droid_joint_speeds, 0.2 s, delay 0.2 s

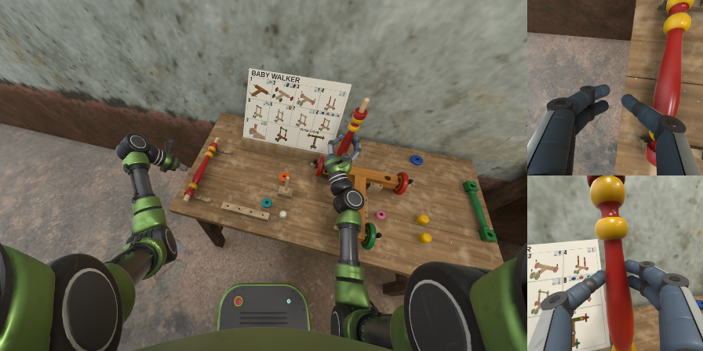R joints 9 -9 104 101 -25 -16, 630 -303 259, 88 -42 22, -43 -90 -1, 21, tips 0 -18 144, 12 19 146, -12 21 146. L joints 24 22 80 39 -105 54, 629 370 79, 39 3 -92, -22 -97 -13, 15, tips 0 17 146, 12 -15 147, -12 -15 147. Torso joints 589. Base. Head 0 57. Camera 103 1 841, 54 0 -84, 0 -100 0

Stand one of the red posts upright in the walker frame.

[-0.01, 0.00, -0.04, 0.07, 0.00, -0.08, 0.95, 0.000, 0.000, 0.000, 0.000, 0.000, 0.000, 0.000, 0.000, 0.000, 0.00, 0.00, 0.00, 0.00, 0.00, 0.00, 0.88, 0.000, 0.000, 0.000, 0.000, 0.000, 0.000, 0.000, 0.000, 0.000, 0.000, 0.000, 0.000, 0.00, 0.00, 0.00]
